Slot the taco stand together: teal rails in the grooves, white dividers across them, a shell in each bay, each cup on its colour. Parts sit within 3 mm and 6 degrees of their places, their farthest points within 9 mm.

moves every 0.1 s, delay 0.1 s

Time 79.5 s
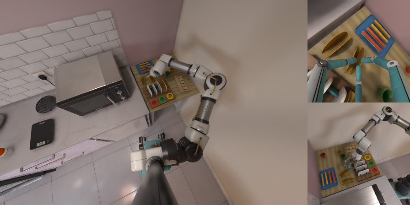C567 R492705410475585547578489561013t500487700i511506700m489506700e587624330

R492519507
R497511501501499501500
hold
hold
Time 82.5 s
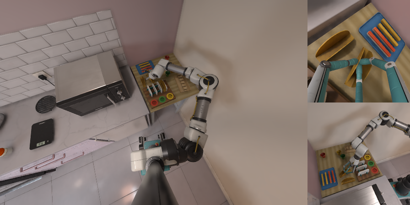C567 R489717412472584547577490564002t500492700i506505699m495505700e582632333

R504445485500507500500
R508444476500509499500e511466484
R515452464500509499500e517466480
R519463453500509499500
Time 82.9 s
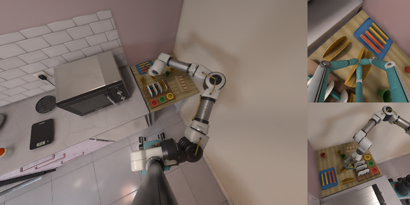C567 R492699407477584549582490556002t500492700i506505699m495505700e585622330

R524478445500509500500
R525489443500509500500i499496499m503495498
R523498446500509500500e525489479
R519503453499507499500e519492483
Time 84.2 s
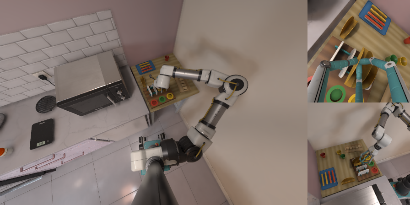C567 R506695378486584552590489542002t500492700i506504699m495504700e599611317

R500514499
R500517499
R499518499
R499516498
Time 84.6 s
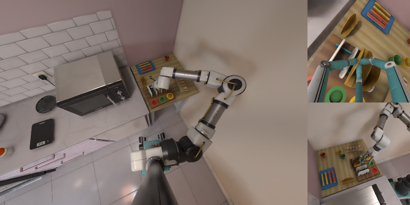C567 R506701378485585551590490543002t500492700i506504699m495504700e599613318

R499513498
R499510499
R499507499
R499505499
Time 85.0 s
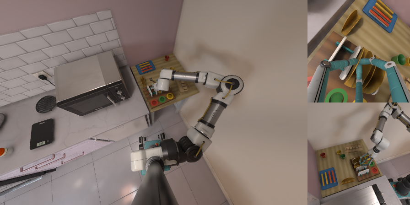C567 R506706378485585551589490543002t500492700i506504699m495504700e599615320

hold
hold
hold
Rt500503499i499498499m501498499
Rt500501500i500500501m500500501
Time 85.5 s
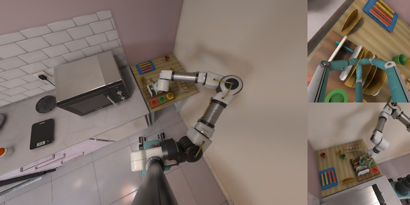C567 R506707378485584551589490543002t500492700i506504699m495504700e598616320

Rt500499500i501500500m499500500
Rt500498500i502500500m499500500
R499500499t500497500i503501499m498501499
Rt500497500i503501500m497501500
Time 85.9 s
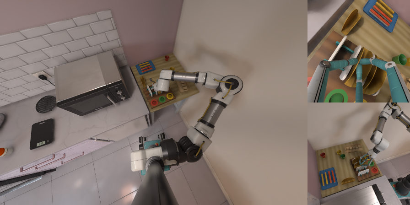C567 R506707378485584551589490543004t500491700i507505700m494505700e598616320

Rt500495500i504502500m496501500
Rt500495500i502501500
Rt500495500i501500500m498500500
hold
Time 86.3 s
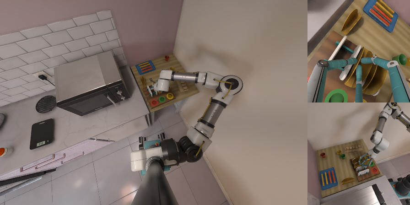C567 R506707378485584551590490543012t500488699i511507699m490506700e598616320

Rt500497501
hold
R499495498t500498501e503497497
R499488499e504494495
R496480501501500500500t500500501
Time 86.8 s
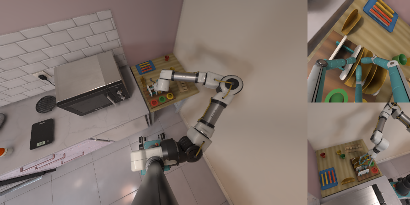C567 R506706378485585551589490543014t500485700i511507699m489506700e598616320

R491473505t500502500
R480476512500501500500
R466486523500502500500
R454497531500503500500
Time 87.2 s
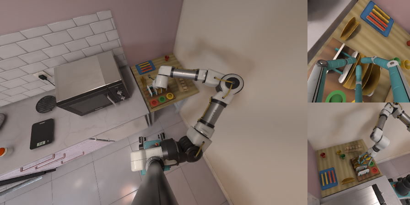C567 R502698381485584552590490543013t500486700i511507699m489506700e596612320

R447505536501503500500e444503527
R445509537501503500500e441508526
R446510537501503500500e441511523
R450515534501503500500
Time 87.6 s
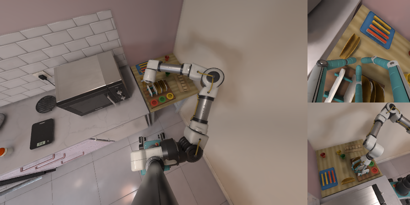C567 R484700394488585552591489539013t500487700i511507699m489506700e577613329

R456520529501503501500
R468524520
R482523511
R494517504501501500500
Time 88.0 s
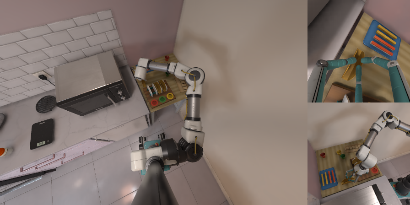C567 R470708404489585552593490536013t500487700i511507699m489506700e559619335

hold
R500502499501500500500
hold
hold
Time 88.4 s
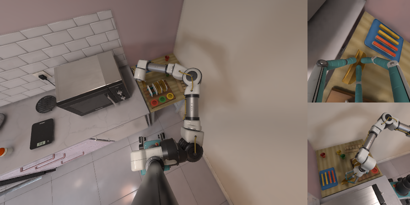C567 R469712405489584553593489536013t500487700i511507699m489506700e556622336

R499499498
R498503498t500499500i502501500m498501500
R498509497500501500500
R498515497
R498516498500501500500
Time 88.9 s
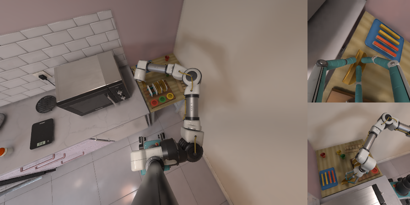C567 R469713405489584553593490535016t500486700i512507699m488507700e556622337

R499514499
R499512499
R500509499
hold
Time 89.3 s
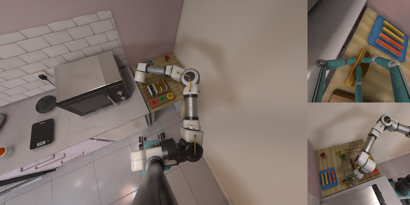C567 R469719404490584553593490535016t500486700i513508699m487507700e555625337

R499500499
hold
hold
R499500499t500506500i496497500m505497500
hold
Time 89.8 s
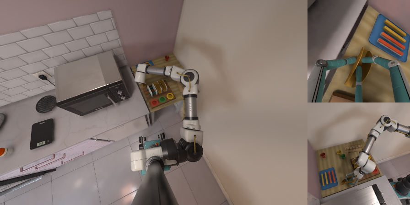C567 R469720404490584553593490535016t500486700i513508699m488507700e554626338

Rt500506500i496497500m505497500
R499500498t500506500i496498500m505497500
Rt500501499i496497500m501499499
Rt500500499i495497500
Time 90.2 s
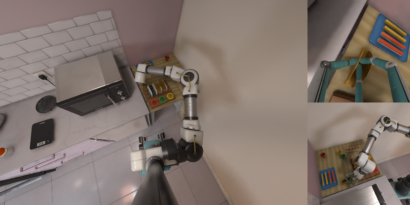C567 R469721404490584553593490535004t500492701i508505700m493505700e554626338

R500499499t500504499i498498499m503497499
Rt500507499i499498499m505496499
hold
R499498499i498497498
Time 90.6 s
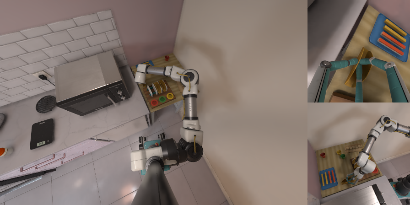C567 R469721404490584553593490535002t500492700i506505700m494505700e554626338

R499493499i497497498m504496498
R499485499
R500472498
R502462495500499500500e509481493
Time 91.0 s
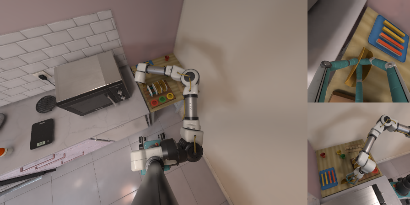C567 R469718404490584553593490535002t500493700i506505699m495505700e555625337

R506453491500498500500
R510448485
R517451477500498500500
R523458469500498500500
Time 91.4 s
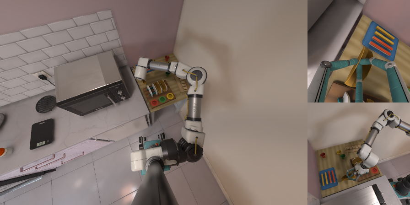C567 R472701401488584553593490536002t500493700i506505699m495505700e560617334

R529471461500497499500
R533482457
R534491454500498499500e542488481
R534496455499498500500e543491480
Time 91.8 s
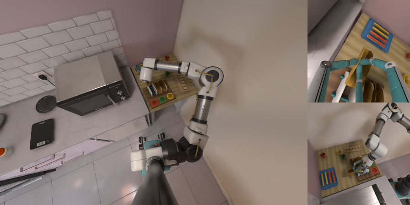C567 R482692388487584553591489539002t500493700i506505699m495505700e573609328

R530501459499498500500
R525505466
R516509478
R508511488
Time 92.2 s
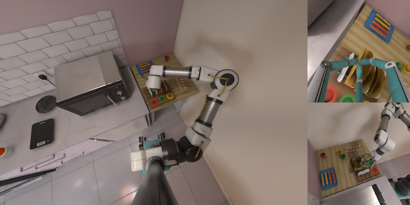C567 R493692374485584553591490541002t500493700i506505699m495505700e586606322

R502508495
hold
hold
hold
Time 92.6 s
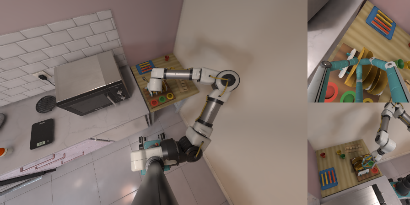C567 R494695372486584552591490541002t500493700i506505699m495505700e588607321

hold
R499501499499497500500
R499503499497496500500
R499505499
R499506499
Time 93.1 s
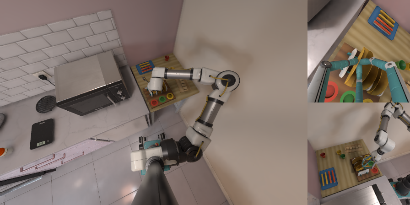C567 R494696372484585550589491544002t500493700i506505699m495505700e589608322

R499510499500499500500
R499514498
R499517499
R499516499
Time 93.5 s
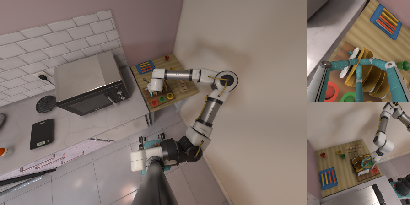C567 R494700372484585549589491545002t500493700i506505699m495505700e589610323

R499513499
R499510498e499503502
R500507498
R499505499
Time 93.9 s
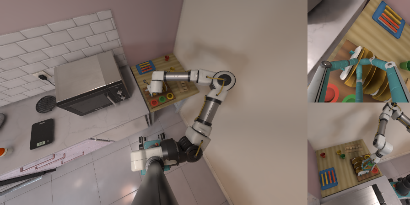C567 R494706372484585549589491545002t500493700i506505699m495505700e588612324

R499502499
hold
hold
Rt500504499i498497499m502497499
Rt500501500i499499500m501499500
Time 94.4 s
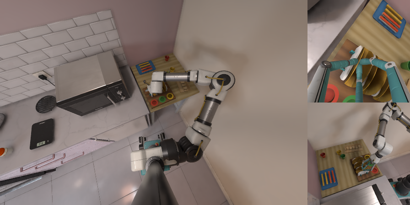C567 R494707372484585549589491545002t500493700i506505699m495505700e588612324

Rt500499500i501500500m499500500
Rt500499500i501501500m499501500
Rt500498500i502501500m498501500
Rt500498500i503501500m497501500
Rt500494500i505502500m495502500
Rt500494499i503501500m496501500
